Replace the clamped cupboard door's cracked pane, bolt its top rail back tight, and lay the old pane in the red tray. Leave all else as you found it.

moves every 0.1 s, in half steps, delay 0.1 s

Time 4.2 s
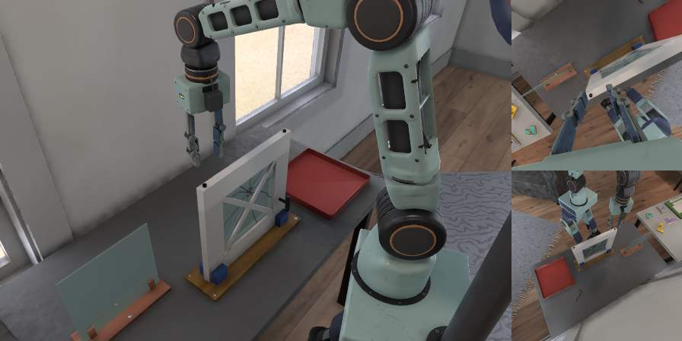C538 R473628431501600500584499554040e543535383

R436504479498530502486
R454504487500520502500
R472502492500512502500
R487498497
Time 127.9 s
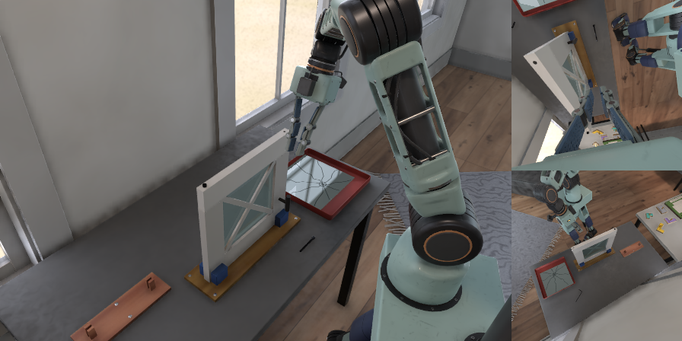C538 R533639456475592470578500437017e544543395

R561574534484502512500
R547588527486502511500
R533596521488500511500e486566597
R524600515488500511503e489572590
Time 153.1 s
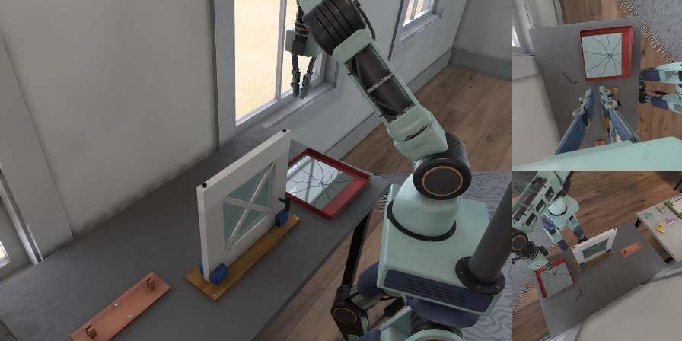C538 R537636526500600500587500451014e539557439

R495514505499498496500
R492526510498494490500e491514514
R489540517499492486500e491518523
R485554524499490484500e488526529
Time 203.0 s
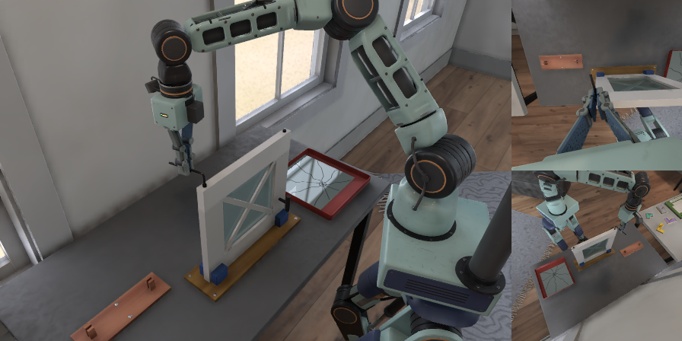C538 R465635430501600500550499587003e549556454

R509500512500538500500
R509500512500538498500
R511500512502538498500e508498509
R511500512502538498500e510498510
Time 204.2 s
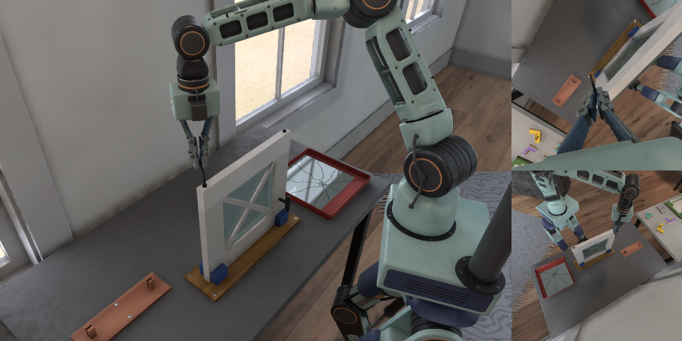C538 R473635436501600499598500522003e558551455

R517500502500540498500
R517500502500540498500
R518500500500542498500
R518500500500542498500e515490495
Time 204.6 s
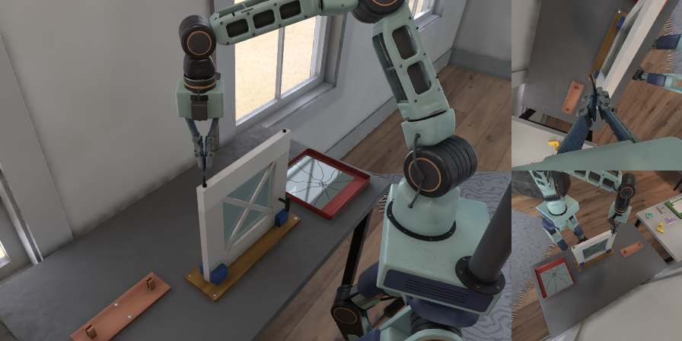C538 R476635436500600499600500495003e561547453

R518500498500542498500e513494501
R518500496500542498500
R520500496500542498500
R519500494500540498500
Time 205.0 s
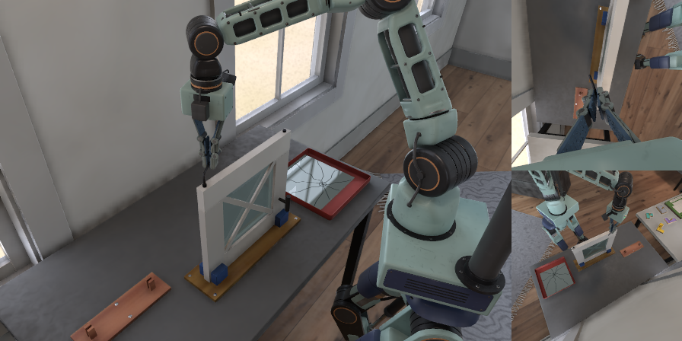C538 R479635436500600499595500468004e564545451

R515500495498532498500
R511500496498522498500
R511500496500518498500
R511502496500518498500
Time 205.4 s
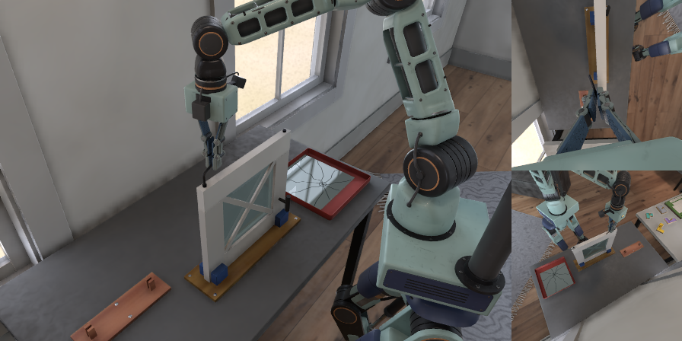C538 R481635435499600499589500454004e566544449

R511502496500518498500
R511502494500518498500
R514500491500528498500
R516500488500538498500
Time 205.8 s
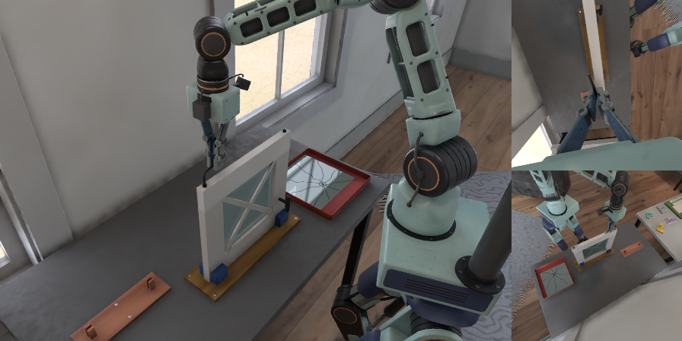C538 R482635434499600499582500443005e567542448

R517500486498538498500
R517502486498536498500
R514500487499528496500
R512500489499520496500
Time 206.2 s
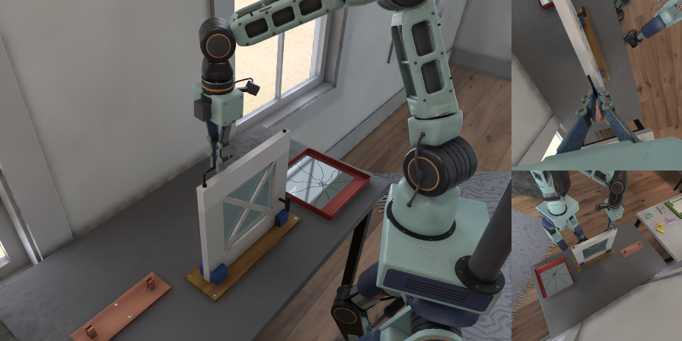C538 R484635433499600499568500427005e569541445

hold
R510502492498508498500
hold
hold
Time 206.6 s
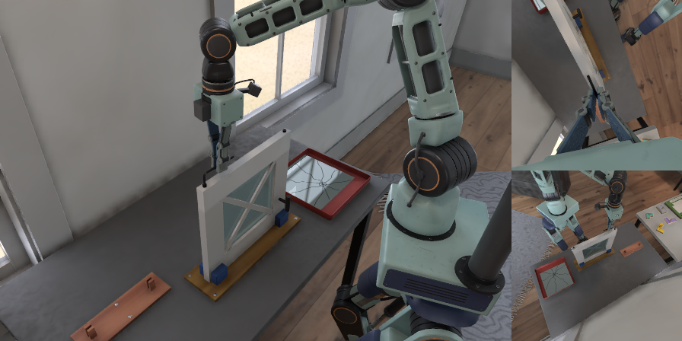C538 R484635433499600499565500424006e569540444

R507500492500502498500
R505502495500498498500
R503502497498490498500
R500502500498484498500
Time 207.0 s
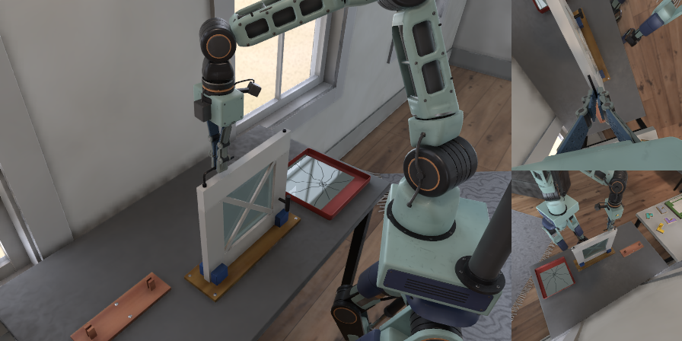C538 R484635433499600499569500428004e569541445

R497500503500482498500
R495500503500482498500
R495502503500486500500
R497502503500490500500
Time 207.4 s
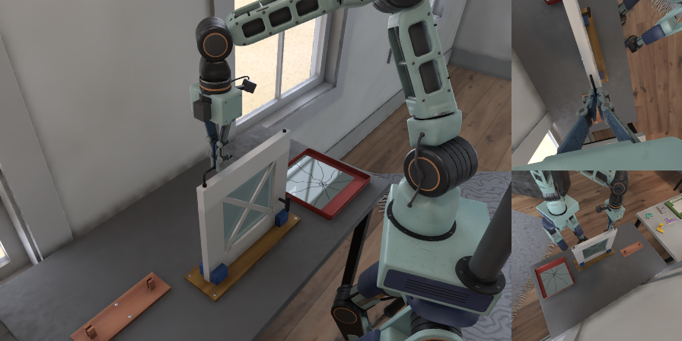C538 R483635434500600498578499438003e567542448

hold
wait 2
R500500500
R500496500
R500492500
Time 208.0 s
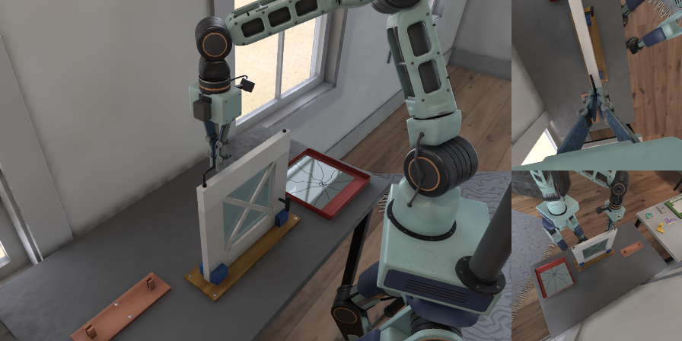C538 R483635434500600498579498439003e567543448

R500490500500498502500
R500492500
R500494500
R498494500
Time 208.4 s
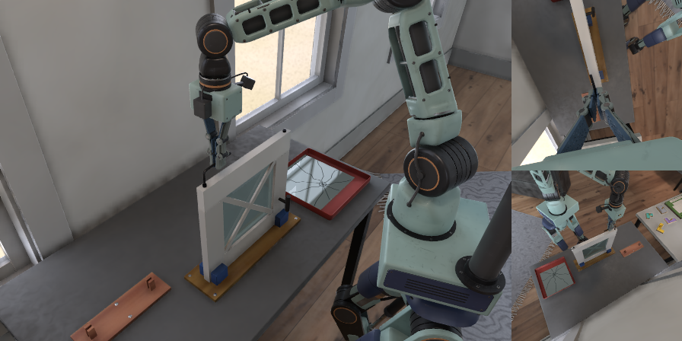C538 R483633434500600498580499440003e568542447

hold
R500500500
hold
hold
R500490500
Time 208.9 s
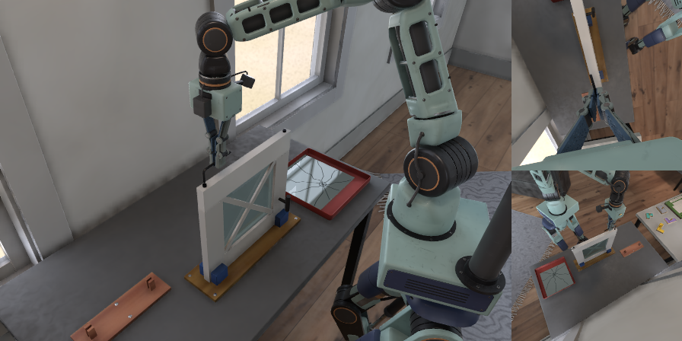C538 R483633434500600498580499440003e568542447

R501480504e506494490
R503476522500498500500e509496496
R506478546500494500500e514498507
R510486574500490500500e517502521
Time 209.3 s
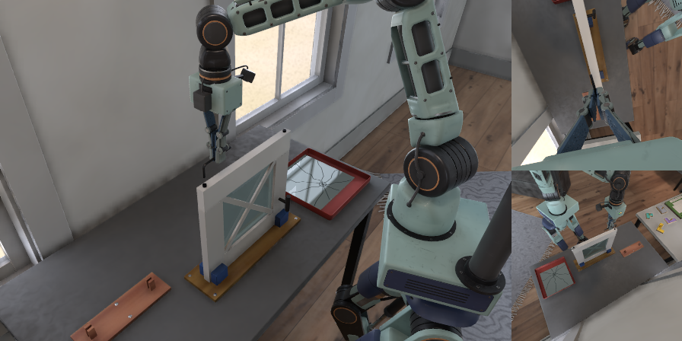C538 R483629437500600498581499441003e570541447

R514494593500486500500e517508529
R516498603500484498500e516512535
R514498603500486500500
R515500605502486500500
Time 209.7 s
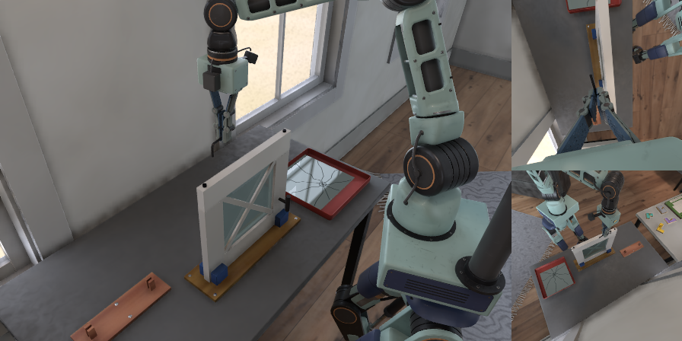C538 R486627457500600498587499450003e573544455

R517500605502486500500
R514508601502486500500
R513518599502484500500
R513530597502484500500
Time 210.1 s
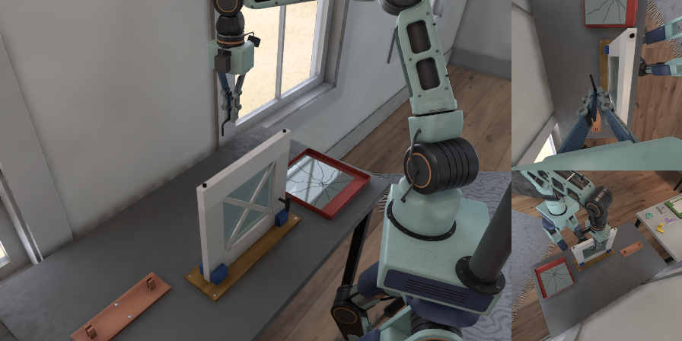C538 R489628480500600498592499460003e574549465

R514542595500484502500e501532543
R513554587500484502500
R513562579502484500500
R510574574502484500500
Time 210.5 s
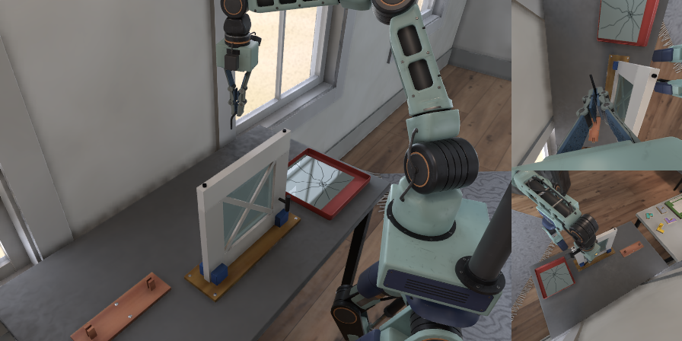C538 R492638500500600498596499472003e574558475

R509580568502486502500
R510580565502486502500
R510580565502486502500
R508582566500486502500
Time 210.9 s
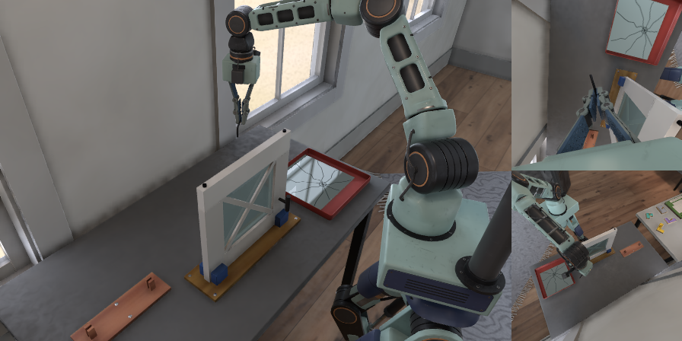C538 R494655515500600498598499483003e573569484

R510580563500486500500e497568544
R510580565502486500500e497572542
R510582565502484502500
R508580564502484502500
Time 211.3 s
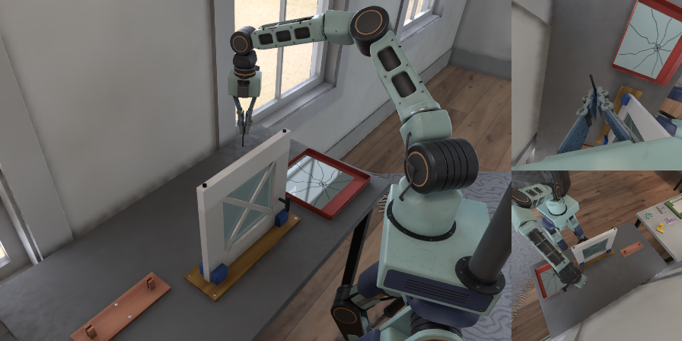C538 R496673530501600498600499494003e572584493

R508578564502486502500
R508580564502486500500
R509580559502486500500
R505574542
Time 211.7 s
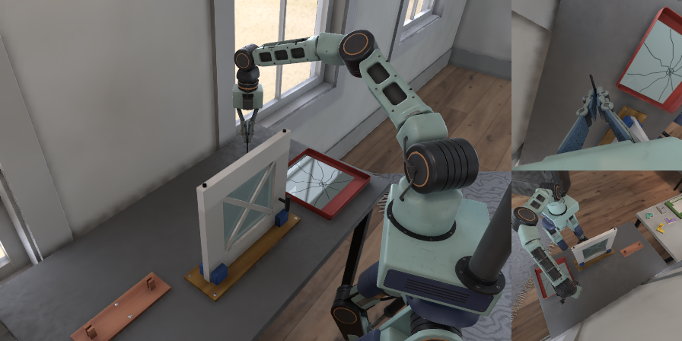C538 R498691544501600498600499505003e567601497

R502564520502496502500
R501548506
R500528500
R500512500
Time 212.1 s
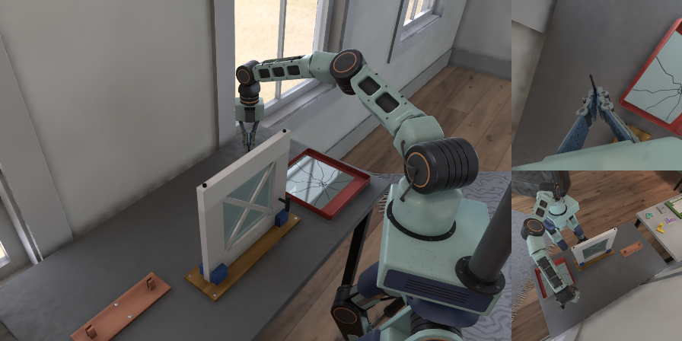C538 R498704548500600499600500508003e566609498

hold
hold
hold
R498504500
R498516500e498516498
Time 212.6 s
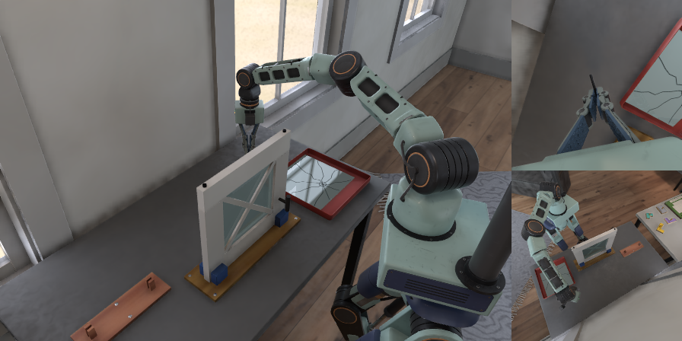C538 R498705548500600499600500508003e565609498

R500534498e498532498
R500544498e500542500
R500546500e500544500
R500538502e500540500
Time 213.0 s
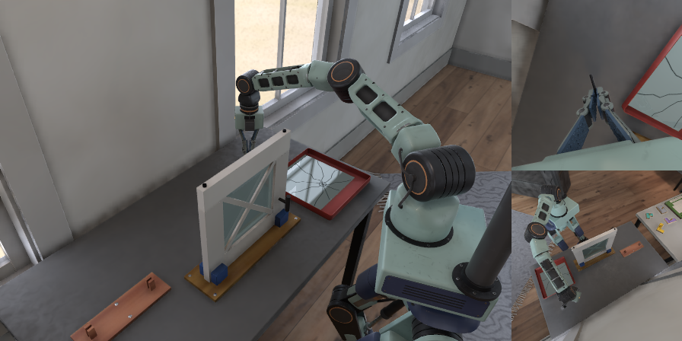C538 R498713548500600499600500508003e565617498

R500526500e500530500
hold
hold
hold
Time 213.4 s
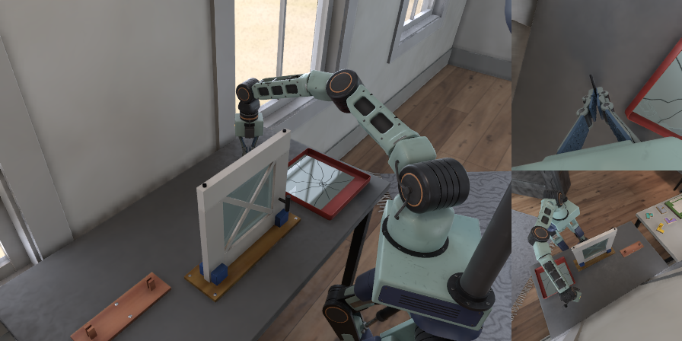C538 R498717548500600499600500508003e565621498

hold
hold
R500502500
R500504500
R500508500
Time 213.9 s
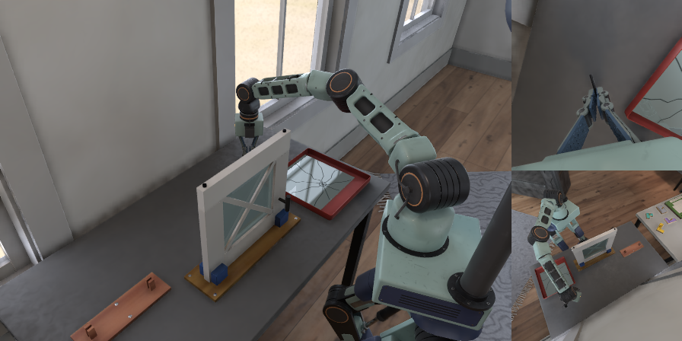C538 R498717548500600499600500508003e565621498

R500510500
R500510500
R500510500
R500510500
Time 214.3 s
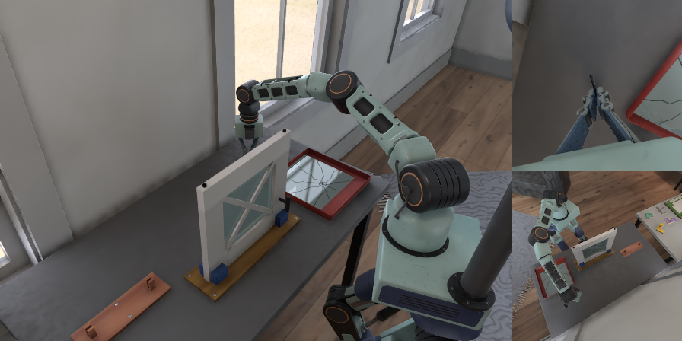C538 R498719548500600499600500508003e565623498

R500500500
hold
hold
hold
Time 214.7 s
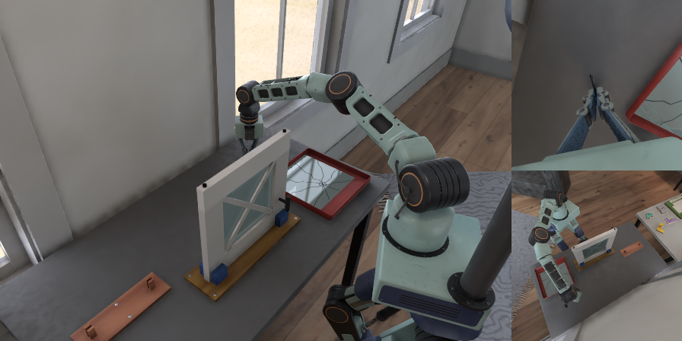C538 R498720548500600499600500508003e565623498

hold
hold
R500500500500500500507
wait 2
R500502502
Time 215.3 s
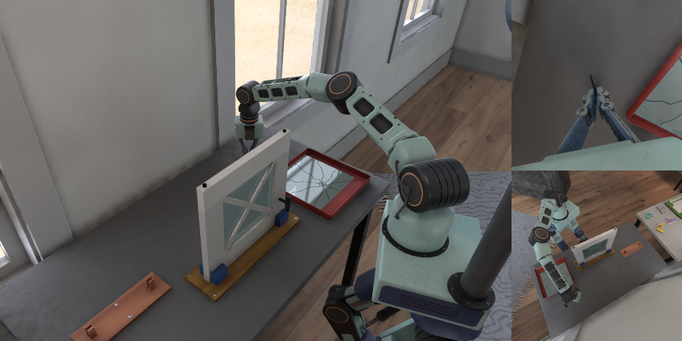C538 R498720548500600499600500508004e565623498

R501506504
R499512504
R499516506
R499518506
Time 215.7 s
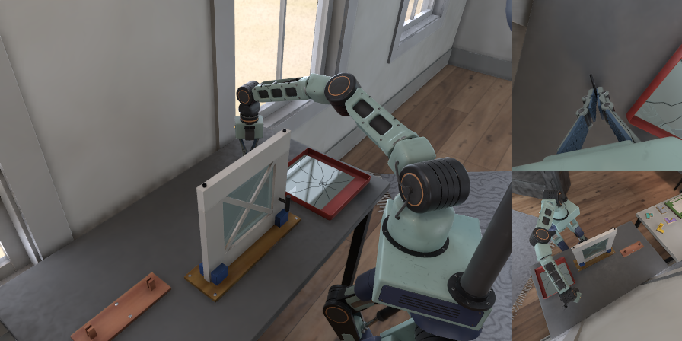C538 R498721549500600498600500508004e564625498

R499518506500500500510
R497514505500500500504
R492506502
R494500499502500500500
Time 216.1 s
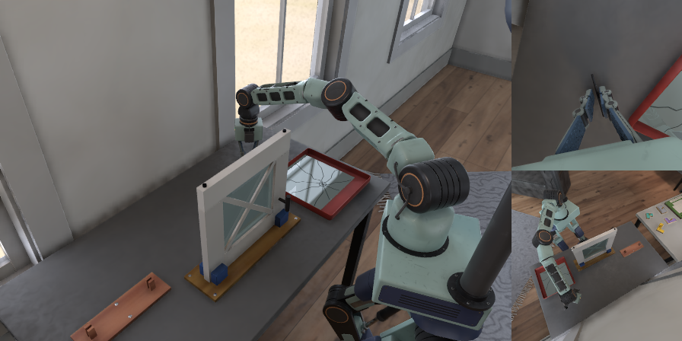C538 R497724550500600498600500508010e562628498

hold
hold
hold
hold
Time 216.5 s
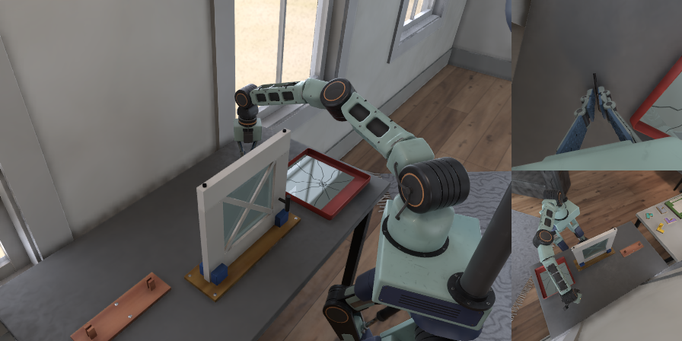C538 R497724550500600499600500508010e562628497

R498492500500500500503
R498482500500500500510
R500466498500502500500
R503452497500506500510
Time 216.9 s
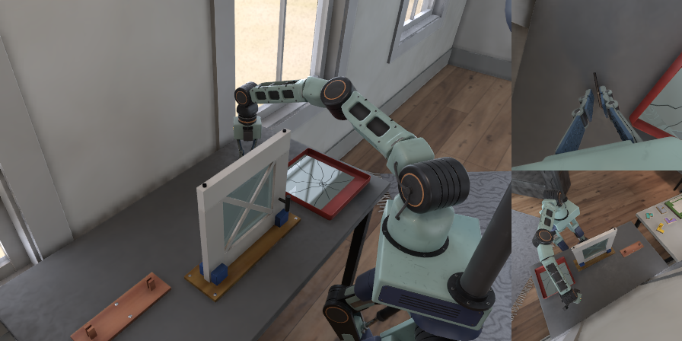C538 R497720550500600499600500507020e563625497

R509432496500512500500
R513420493500516500508
R514414491500518500500
R514414491500518500506
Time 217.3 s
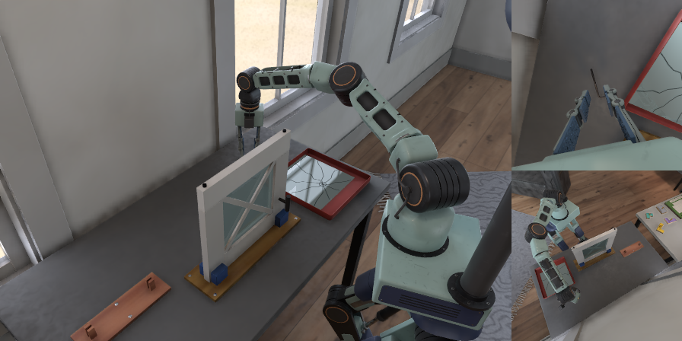C538 R499703548500600499600500496034e568613497

R515426493500516500500
R513442493500514500500
R507460494500510500500
R502476498
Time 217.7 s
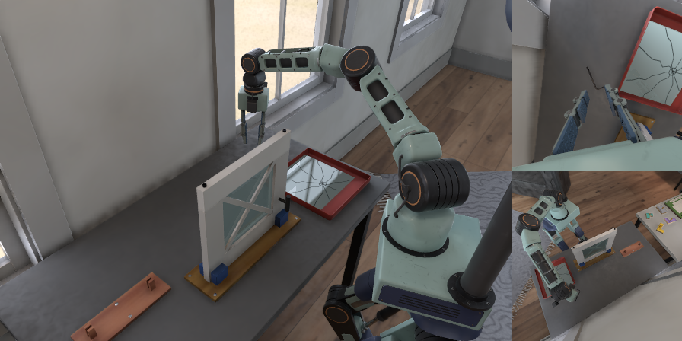C538 R502690547500600500599500486038e572603496

R502490500500502498500
hold
hold
hold
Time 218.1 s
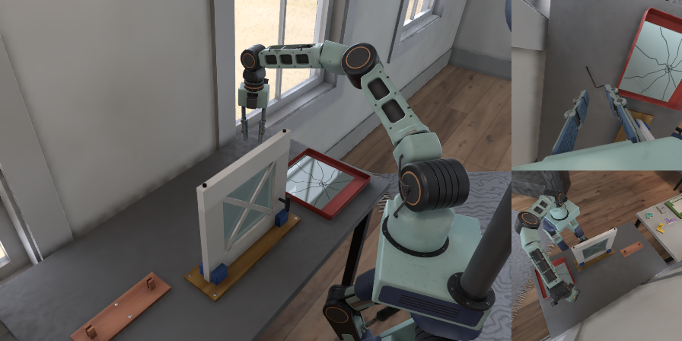C538 R502688547500600500599500485038e572603496

hold
hold
hold
hold
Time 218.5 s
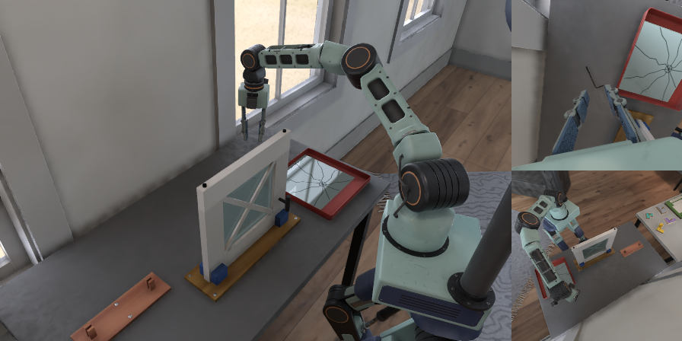C538 R502689547501600500599500485038e572603496

hold
hold
hold
hold
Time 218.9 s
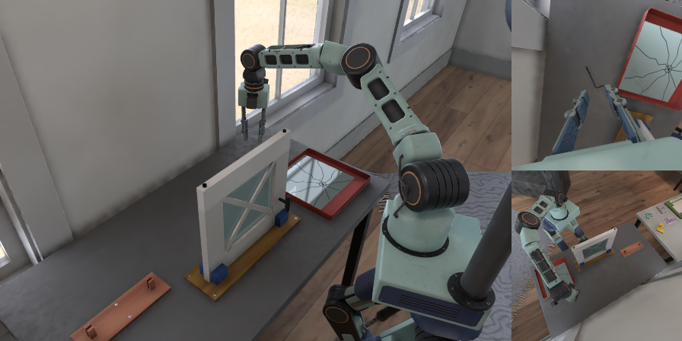C538 R502689547501600500599500485038e572603496

done
